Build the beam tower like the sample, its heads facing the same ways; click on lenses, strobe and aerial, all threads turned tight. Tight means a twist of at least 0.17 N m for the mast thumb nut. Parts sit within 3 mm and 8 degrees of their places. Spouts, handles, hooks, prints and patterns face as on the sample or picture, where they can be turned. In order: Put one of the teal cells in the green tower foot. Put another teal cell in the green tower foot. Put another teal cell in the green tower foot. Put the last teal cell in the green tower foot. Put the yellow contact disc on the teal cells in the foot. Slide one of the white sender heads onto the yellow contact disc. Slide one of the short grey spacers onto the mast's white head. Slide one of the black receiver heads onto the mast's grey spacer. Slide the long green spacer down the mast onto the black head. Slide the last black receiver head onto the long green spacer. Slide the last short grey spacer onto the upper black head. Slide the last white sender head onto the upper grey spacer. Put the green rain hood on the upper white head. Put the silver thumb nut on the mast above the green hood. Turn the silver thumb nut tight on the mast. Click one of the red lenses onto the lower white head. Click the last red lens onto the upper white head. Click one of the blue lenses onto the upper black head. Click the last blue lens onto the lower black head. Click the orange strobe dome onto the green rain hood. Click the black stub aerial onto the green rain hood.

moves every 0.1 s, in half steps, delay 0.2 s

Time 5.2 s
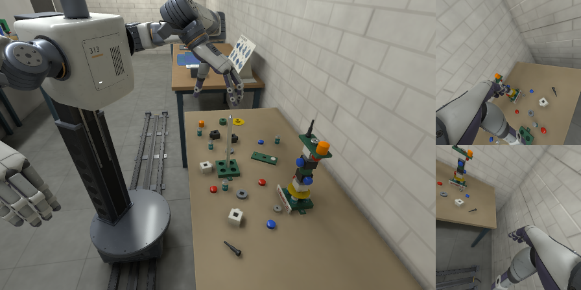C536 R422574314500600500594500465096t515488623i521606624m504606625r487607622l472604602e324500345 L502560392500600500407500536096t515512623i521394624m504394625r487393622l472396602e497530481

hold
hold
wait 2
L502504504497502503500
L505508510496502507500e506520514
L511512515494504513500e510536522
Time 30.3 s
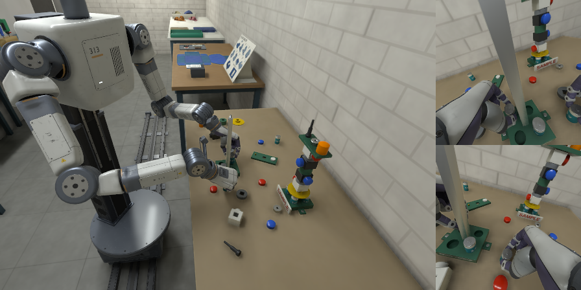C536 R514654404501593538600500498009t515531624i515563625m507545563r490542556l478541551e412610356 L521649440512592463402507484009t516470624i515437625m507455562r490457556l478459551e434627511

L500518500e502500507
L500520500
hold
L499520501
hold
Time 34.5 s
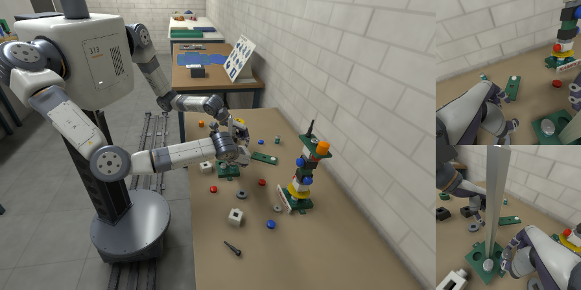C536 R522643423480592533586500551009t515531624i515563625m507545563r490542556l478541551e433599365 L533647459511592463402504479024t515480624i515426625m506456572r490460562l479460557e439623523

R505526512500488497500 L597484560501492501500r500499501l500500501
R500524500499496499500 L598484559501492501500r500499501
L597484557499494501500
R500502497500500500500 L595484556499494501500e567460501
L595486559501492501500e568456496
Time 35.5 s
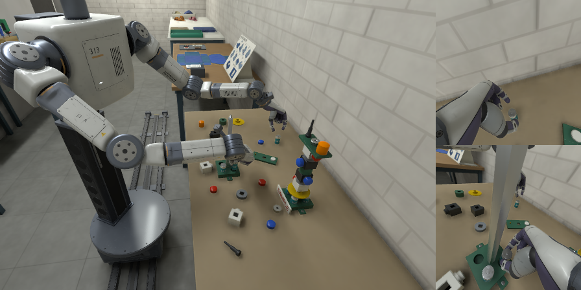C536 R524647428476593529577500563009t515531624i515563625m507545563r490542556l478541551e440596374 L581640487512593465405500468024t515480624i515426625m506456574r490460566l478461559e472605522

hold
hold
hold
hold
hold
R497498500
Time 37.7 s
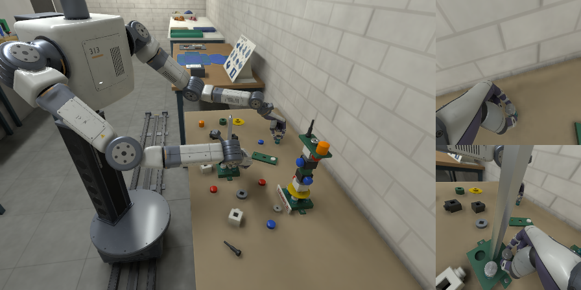C536 R523652428477593530577498563009t515530624i515564625m507545563r490543556l478542551e439598375 L583654488512593464405500469011t515472624i515435626m506456574r490460566l478461559e473605518

Ri502491498 Lt501484495i502516494m500500497r500500497l501500497
Rt501510498i501491498 Lt502478493i503521492
Lt502479493i503519493m500500497r500500497
Lt502478493i503520493m500500497r500500497l500500498
Lm500500497l501500498
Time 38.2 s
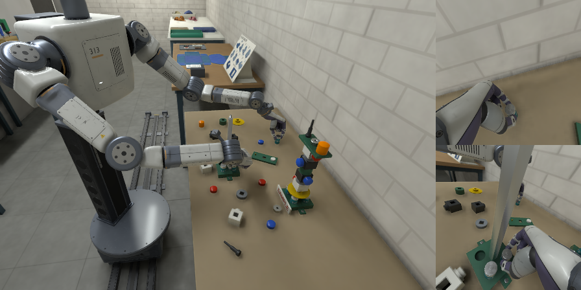C536 R523652428477593530577498563010t514530624i516564625m507546562r490543555l478542551e439598375 L583654488512593464405500469009t515471624i515438625m506456571r490460563l479461557e473605518

Lt502479493m500500497r500500497l501499498
Rt501504499i501495499 L500488500i504521492m500500497r500500497l500499498
R500502500t500499500i500499500 L500468500
Rt500498500i500502500 L480460493500496500500m500500497r500499497l500500498
R500502500t500496500i500504500 L445466477500492500500
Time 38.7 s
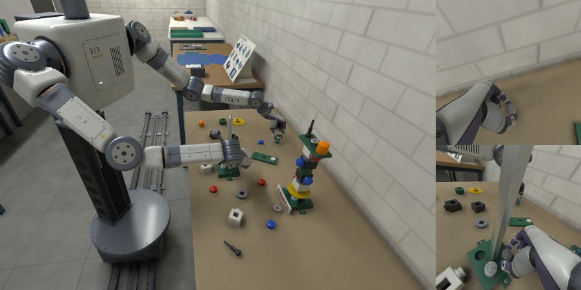C536 R523652428477593530577498563011t515530624i515564626m507546562r490543555l478542551e439598375 L583652488512593464405500469008t515470624i516438625m506456567r491460559l479460554e473605518

R505498491t500494500i500507500m500499503r500499502l500499501 L416478465500490500500m500500497l500499498
R517492478m500498507r500498506l501498504 L400484459500488500500
R525486460503510500500i500503500m500498507r500499504l500499503 L393488455499486501500t503479493m500499498r499499499
R525486445504524501500m499499507r500497504l501498505 L391492453499488501500e429540501
R515490433507534501500t501490500i500509500m499500505r500499505l500500503 L391492453501488501500e430534497
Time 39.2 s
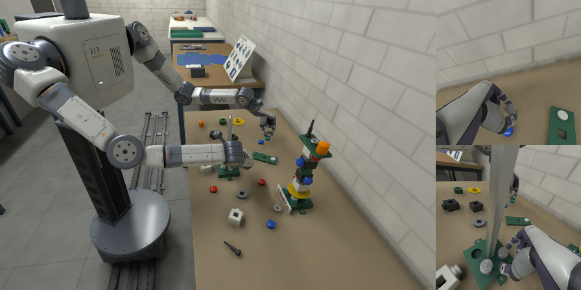C536 R525651425477593530578498563020t514523624i515571626m507544567r490541559l478541553e440596375 L565645481515593466408501461008t515470624i517437626m506456563r491459557l478459551e461613522

R503492428507536501500t501489500i500511500m499500504l500500503e461514441 L391494451501488501500r500498499e433532488
R495496425507538501500m500500502l500500502 L392494449499488501500
R492496425507538501500t500495500m500500501r500500502 L394496448499488501500
R490498424507538501500 L396496445499486501500
R490496427507538501500r500500501l501500501 L402494439501488501500e447520463
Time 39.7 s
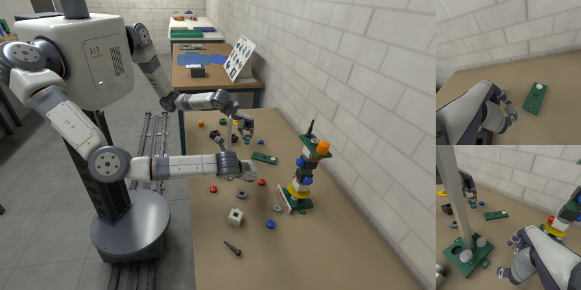C536 R527649408487590541593496537035t515513624i515582626m506543574r490540565l478540558e433598364 L537643469519593467413500451009t515470624i517437626m506455562r490457555l478459551e443623520

R488498427507538504500 L410494427501488501500e473510470
R488500427507538504500 L422494414500488500500e501504472
R489500426507538501500l500499501 L440498405499488501500e529498467
R489498426507538501500 L458502403499488501500e540496453
R488498427506538503500 L476512425501492501500e523498451
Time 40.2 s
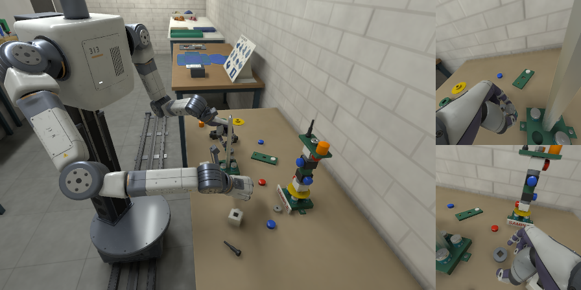C536 R525648389501587549600497503037t515511624i515582626m506543574r490540566l479540559e420602353 L514642451523593470419500441009t515470624i517437626m506455562r490457555l478459551e432627512

R488498430506538503500 L489528458501496501500t504479493e501500469
R490498437507534501500 L496530486e494502492
R492498449504528501500 L500518500
R494498465503520500500
hold
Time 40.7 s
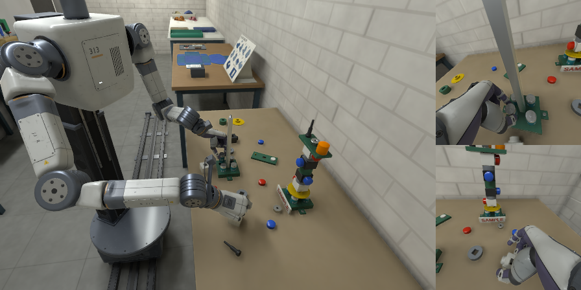C536 R522647371517584551596499470037t515511624i515582626m506543574r490540566l478539560e409604346 L510646438524593472423500436009t516470624i517438626m506455562r490457555l478459551e437627504

hold
hold
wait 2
L499504499501500499500
L497508497503500497500
L497510497
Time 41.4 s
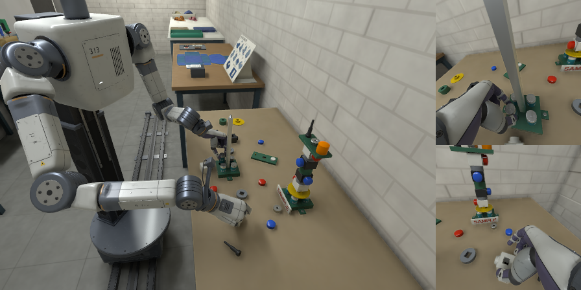C536 R522647368520584551593499464037t515511624i515582626m506543574r490540566l478539560e407605345 L510647438523593471423500437009t516470624i517438626m506455562r490457555l478459551e436627504

L500512500
L500514500e503498508
L499516501e511496512
L500514500e515496513
L500512500e513496512
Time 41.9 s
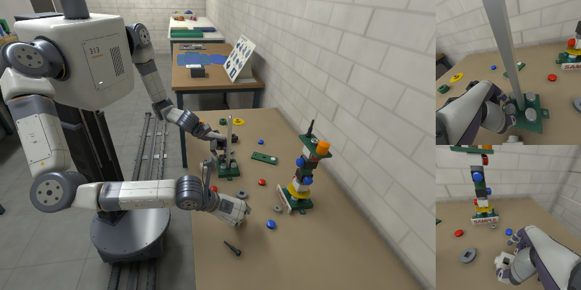C536 R522647368520584551593499465037t515511624i515582626m506543574r490540566l478539560e407605345 L510649438524593472423502437009t516470624i517438626m506455562r490457555l478459551e436627505

L500508500
L500502500
hold
hold
R501486499500500503500 L500500500t502489497i501511497
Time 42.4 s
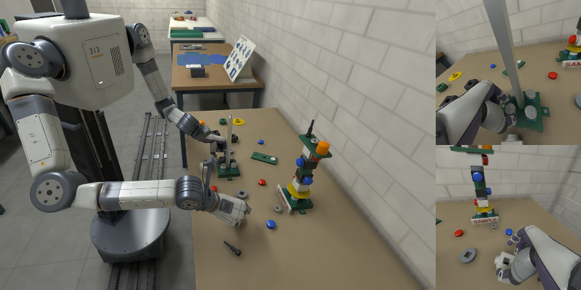C536 R522647368520584551593499465037t515511624i515582626m506543574r490540566l478539560e407605345 L509652438525593472423502437009t516470624i517438626m506455562r490457555l478459551e438626507

R501478499 L500502500t501500500i500501500
R501492499 Lt500502500i500498500
R500518500 L497500503t499504500i500496500
R500522500 L487496515t499506500i500493500m500501503r500501502l500501502
L476486532t499501500i499498500m500501505l501502502
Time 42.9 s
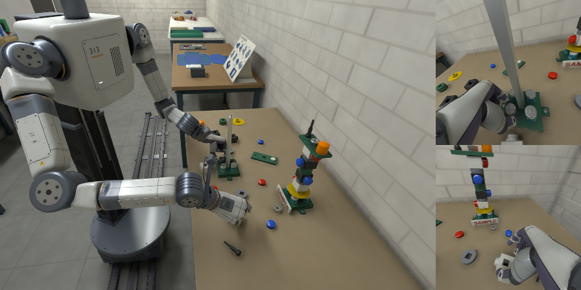C536 R522645368519584551593500465037t515511624i515582626m506543574r490540566l478539560e407604345 L509652438525593472423502437012t517473624i516435626m506455562r490457555l478459551e438626507

L476472557t499510500i499489500m500502507r500502506l500502505
L484456574t499508500m500501507r500501504l500501503e491492564
L502444585m500500506l500500503e502486569
L517436588m500499504r500502503e511480569
L526432591497506500500r500502504l501500502e514474577
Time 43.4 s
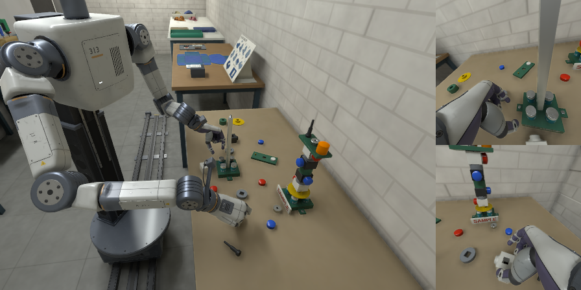C536 R522647368519584551594500465037t515511624i515582626m506543574r490540566l478539560e407605346 L505645451525593472423502437027t515482624i515423626m506457570r490459561l478461555e435626517

L528432592496512499500m500500502e512466589
L529436593494516497500l500500502e505456596
L532440596494516497500r500499501l500500502e498448601
L535450602494516497500r500499501e487438604
L535464604494516497500r500499501e473432605
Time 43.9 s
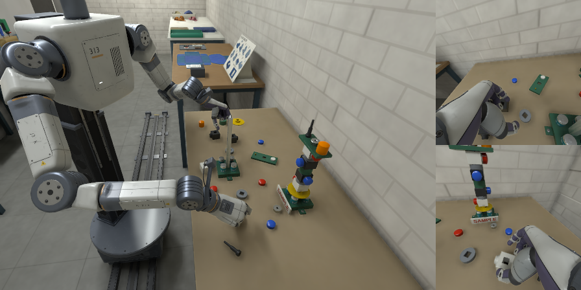C536 R522647368519584551593500465037t515511624i515582626m506543574r490540566l478539560e407605346 L512628475523592467418500443030t515484624i515422626m506457574r490461565l479461558e437618538

L537482608494518497500
L537500611493518496500
L537518608493516496500
L535534604493516496500
L535548599493516496500
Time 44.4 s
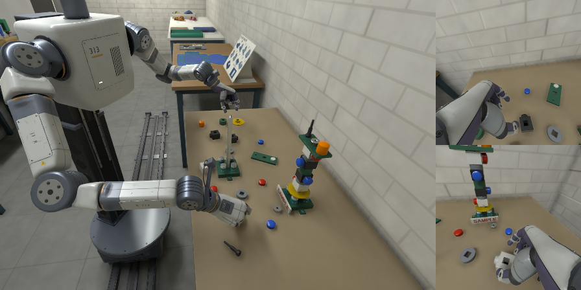C536 R522647368519584551594500465037t515511624i515582626m506543574r490540566l478539560e407605346 L521623502519589459410499457030t515484624i515422626m506457574r490460566l479461559e430601564

L534558597494516497500
L532564596494516497500
L530566592493516496500
L530564583493514496500
L527558575494512497500
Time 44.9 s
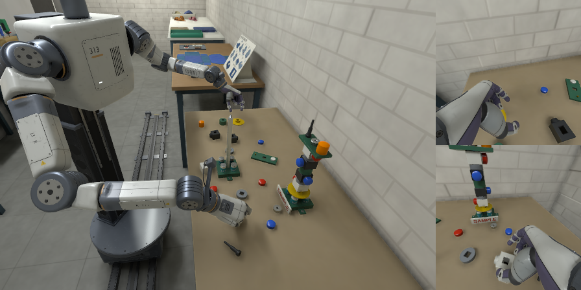C536 R522647368519584551593500465037t515511624i515582626m506543574r490540566l478539560e407605346 L530636527514586451404499471030t515484624i515422626m506457574r490460566l479461559e422588574

L518550551497508497500
L510544525499504499500
L500530506499502499500e507514493
hold
hold
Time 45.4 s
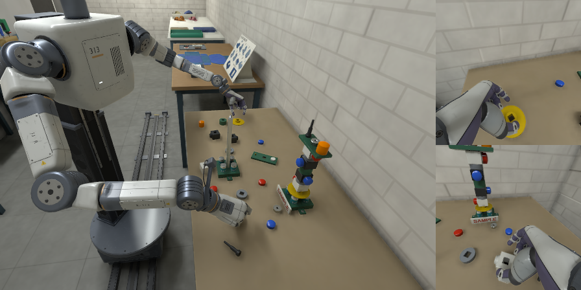C536 R522647368519584551593500465037t515511624i515582626m506543574r490540566l478539560e407605346 L535650540511584446402500479030t515484624i515422626m506457574r490460566l479461559e429582576

hold
L501500499
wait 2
L500510500501502501500
L500522500
L500534500
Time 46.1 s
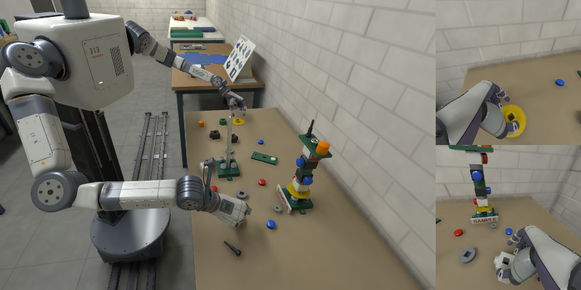C536 R522647368519584551593500465037t515511624i515582626m506543574r490540566l478539560e407605346 L535650540512584446402500479030t515484624i515422626m506457574r490460566l479461559e429582576

L500538500t500495500i499506500
L500532500
L500522500t500495500i500506500
Lt500496500i500507500
Lt500496500i500507500
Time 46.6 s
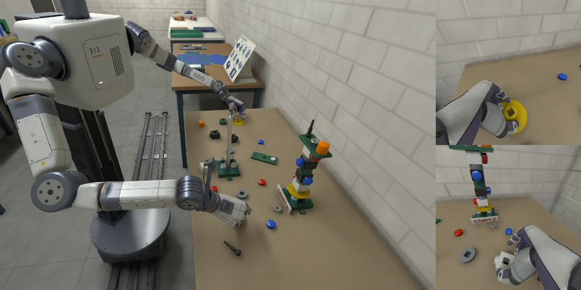C536 R522647368519584551593500465037t515511624i515582626m506543574r490540566l478539560e407605346 L535658540511584447402500480024t515481624i515426626m506457574r490460566l479461559e430588573

Lt500496500i500507500
Lt500495500i501508500
L499504501t500501500i501508500
Lt500494499i501508498m500500499
Lt501485497i502514495m500500497r500500498l500500498
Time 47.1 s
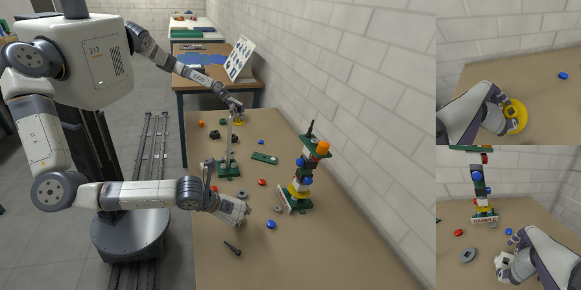C536 R522647368519584551593500465037t515511624i515582626m506543574r490540566l478539560e407605346 L535659540511584447402500480017t515477625i515433626m506457574r490460566l479461559e430589572

L499500499t502476493i503519492r500500497l501500497
L500482500t501475493i503521492m500500497
L498460496t500479494i502519493m500500497r500500497l501499497
L496438472500504500500t500487497i501513496m500500497r500500497
L491430444500506500500t501489498i501511497m500500497l500500498
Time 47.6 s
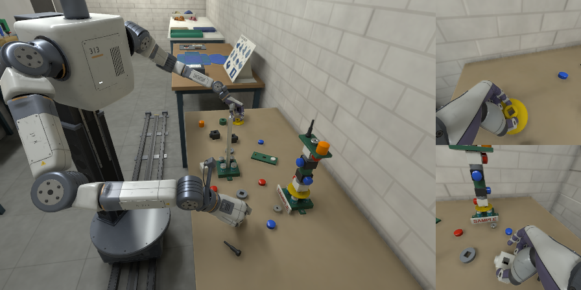C536 R522647368519584551593500465037t515511624i515582626m506543574r490540566l478539560e407605346 L534658540510584447402500480015t516476624i516436626m506456571r490460563l479461557e430588573

L490426424500508500500m500500497r500500497l500500498
L487426416500508500500t502486497i502514496m500500497l500500498
L487426413500508500500t502483496i503515495m500500497r500499497l500499498
L485426412499508499500t502481495i503517494m500500497l500499498
L487426410497508500500t502479495i503519494
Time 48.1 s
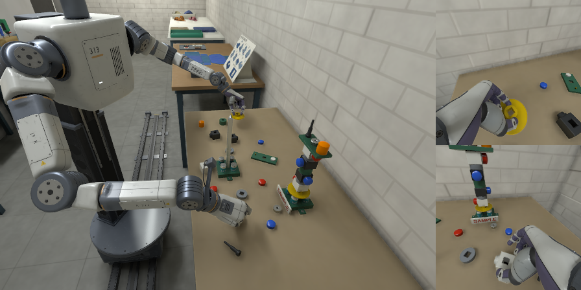C536 R522647368519584551593500465037t515511624i515582626m506543574r490540566l478539560e407605346 L532641526508584447401500485016t515477625i515435626m507456567r491460559l479460553e430578578

L487428410499508501500t502477494i503521493m500499498r499499499l500499499
L485432409500508500500t502476493i503522492r499499499
L485432406500508500500i504523492
L485434406500508500500r500499499
L485434406500508500500
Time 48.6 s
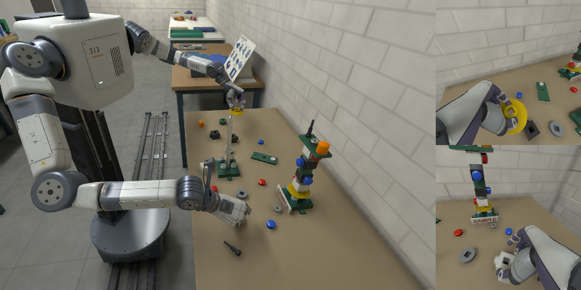C536 R522647368519584551593500465037t515511624i515582626m506543574r490540566l478539560e407605346 L528622503505584446400500492015t515476624i515435626m507455563r490458557l478458551e434580577

L485438403500508500500
L485440403499508501500
L486444402499508501500
L485444400499508499500
L485446397499508499500
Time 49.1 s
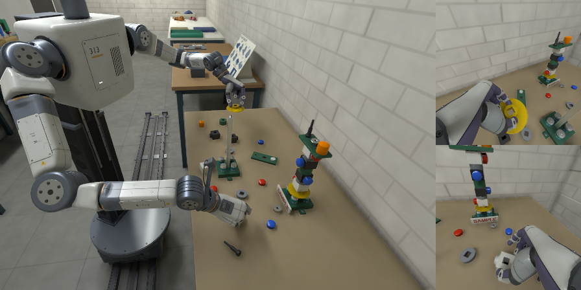C536 R522647368519584551593500465037t515511624i515582626m506543574r490540566l478539560e407605346 L524606478501584446400500498015t515475624i517435626m507455563r490458556l478458551e449584569

L483446396500508500500t503481495i502520493r500499499
L483450396500508500500t503483496i501518494
L483452396500508500500t503481495i502520493
L485456400499508501500t503478494i503522492
L487466413499508501500t501485496i502516495
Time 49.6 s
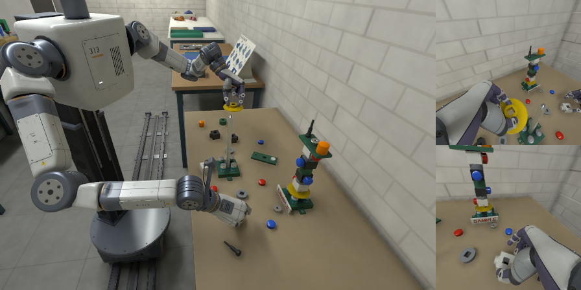C536 R522647368519584551593500465037t515511624i515582626m506543574r490540566l478539560e407605346 L520592452497584446400500505015t516476624i516435626m507455563r490457556l478458551e468593547

L491494444t501489498i501512497
L496520475
L498522496
hold
hold
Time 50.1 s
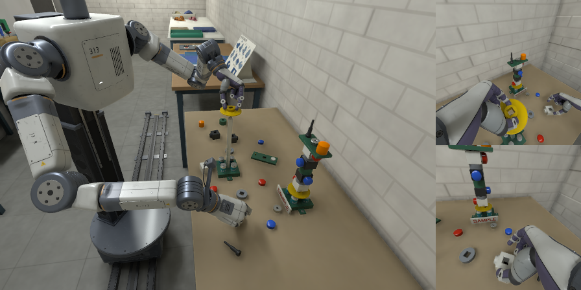C536 R522647368519584551593500465037t515511624i515582626m506543574r490540566l478539560e407605346 L517587434494584446400499510016t516477625i515435626m507455563r490457556l478458551e478595529

hold
R500512500 L503512497500504497500
R500524503 L503524497
R500536503 L501528499500504497500
R499540501t500505500i500496500 L501524499
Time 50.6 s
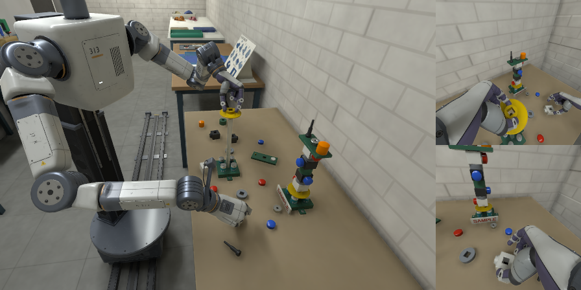C536 R522648368519584551593500464037t515511624i515582626m506543574r490540566l478539560e407605346 L517589434494584446401500511016t516477625i515435626m507455563r490457556l478458551e477596530

R499536499 L501520499
R499526499i500496500 L500520500
R500512500t500504500i500495500 L500528500
Rt500504500i500495500 L500540500
Ri500494500 L500560500t500488497i502511497
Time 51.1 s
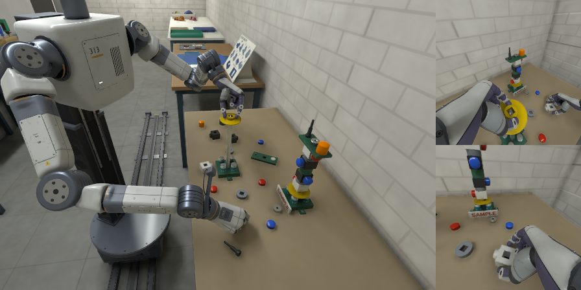C536 R522657368519584551594500465031t515515625i515579626m506543574r490540566l478539560e408607348 L517595433494584446401501513016t516477625i515435626m507455563r490457556l478458551e474598532

Rt500504500i500494500 L500578500e468520517
Rt500504500i500494500 L500594500e463522518
Rt500501500i500497500 L500604500e461524513
Rt501509499i501490498m500500499r500501499l501500499 L500610500
Rt501517496i502483495m500500497r500500497l501500497 L500608500
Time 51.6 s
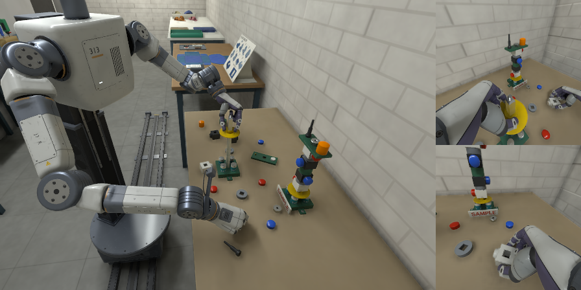C536 R522657368519584551593500465024t515519625i515572626m506543574r490540566l478539560e408607349 L517612433494584446401501513016t516477624i516435626m507455563r490457556l478458551e467603536

Rt502523494i503478493 L500596500
Rm500500497r500500497 L500586500
Rt501523494i502478494m500500497r500500497l501501497 L500566500
Rm500500497 L500546500
Rt502523495m500500497r500500497 L500526500
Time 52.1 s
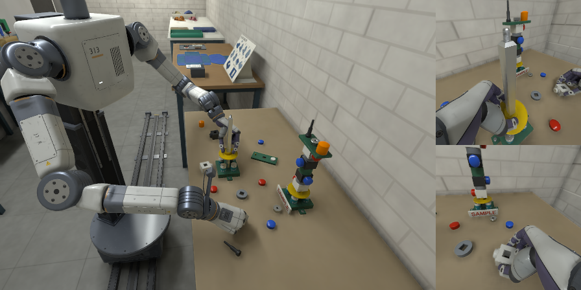C536 R522657368519584551593500465022t515520624i516570625m506543571r490540563l479539557e408607349 L517638433494584446401501513016t516477624i516435626m507455563r490457556l478458551e457610537

Rm500500497r500501497l500500498 L500514500
L500506500
Rm500500497r500501497l500500498
hold
hold
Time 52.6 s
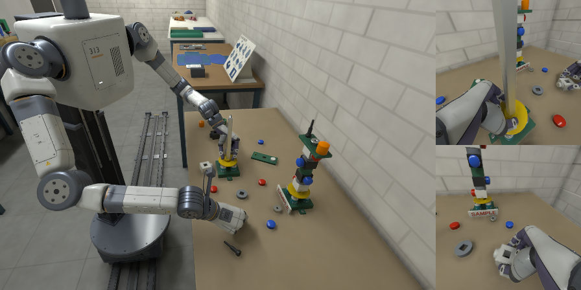C536 R522657368519584551593500465022t515521624i514571625m506543566r490541559l479540553e408607349 L517645433494584446401502513016t516477624i516435626m507455563r490457556l478458551e455612536

R500482500m500501499r500501499l500501499 L500502500t500494499i500506499
R500460503500498500500 Lt499500500i500501500
R500440518499492499500 Lt500502500i500498500
R499428537500488500500m500501499r499501499l500501499 L500502503t500504500i501496500
R499420552500486500500 L502498515t500508500i501490499m500500502r500501502l500501501
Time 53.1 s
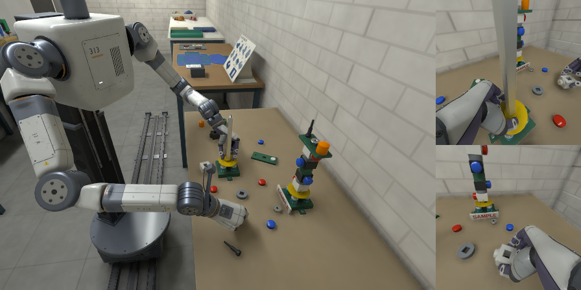C536 R522652369519584551594500466022t515521624i514571625m506544563r490542557l478541552e407606348 L517645433494584446401501513018t516478624i515434626m507455563r490457556l478458551e455612536

R496414561500484500500 L504492531503502500500t499508500i500491499m500500506r500504503l500501503
R494414567500484500500 L507488549504510498500i499494500r500501505l500501503
R495414568501482501500e525478493 L507488560507518498500t499504500i499494500m500500506r500501504l501502506e520444564
R497416570501482501500e532476497 L508494569510526498500t499504500i499492500m500501505r500498505l500500503
R497416570500482500500e535476500 L510502573510530498500t500503500m500501505r500501505l500500503
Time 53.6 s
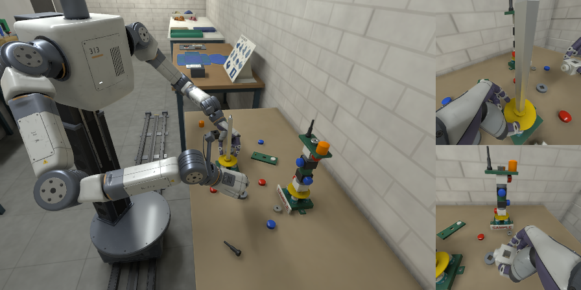C536 R521631383512584553598500478023t515521624i514571625m506545563r490542556l478542551e410603345 L518644441492585448401502517031t515486624i515424626m507455568r490459560l478459554e455608541

R495416568500484500500 L511508574511530497500t500502500i500496500r500501504l500500502
R495414568500484500500 L510510573511530497500
R495418568500484500500t501522494r500501500 L509512567510528498500
R495418568501482501500 L509518559508526497500l501500501
R495418571501482501500 L503526535505518497500
